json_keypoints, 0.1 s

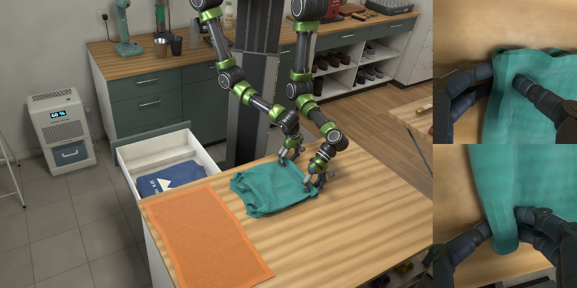R 351 243 820, 21 -11 -97, 62 -75 22, 18, tips 0 -17 143, 12 18 145, -12 18 145. L 497 362 822, 20 -3 -98, 63 -76 15, 18, tips 0 17 143, 12 -18 145, -12 -18 145. Base. Camera 1636 190 1901, -77 -17 -62, -23 97 2
{"right": {"points": [326.2, 256.1, 936.4, 339.4, 256.9, 815.7, 362.7, 228.6, 823.9], "thumb": [0.0, -16.9, 143.1], "index": [11.5, 17.9, 144.6], "middle": [-11.5, 17.5, 144.7]}, "left": {"points": [473.5, 365.4, 939.1, 509.1, 347.8, 824.3, 485.4, 376.7, 818.7], "thumb": [0.0, 16.6, 143.0], "index": [11.5, -18.0, 145.2], "middle": [-11.5, -18.5, 145.1]}, "base": [0.0, 0.0, 0.000]}

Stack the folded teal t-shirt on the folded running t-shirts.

{"right": {"points": [326.8, 255.0, 935.2, 337.3, 259.3, 813.0, 369.0, 220.7, 825.2], "thumb": [0.0, -25.9, 146.1], "index": [11.5, 23.9, 146.6], "middle": [-11.5, 23.2, 146.5]}, "left": {"points": [474.2, 364.1, 938.8, 514.8, 340.5, 825.6, 483.9, 378.6, 817.5], "thumb": [0.0, 25.6, 146.0], "index": [11.5, -22.0, 146.2], "middle": [-11.5, -22.4, 146.8]}, "base": [0.1, -0.1, 0.000]}
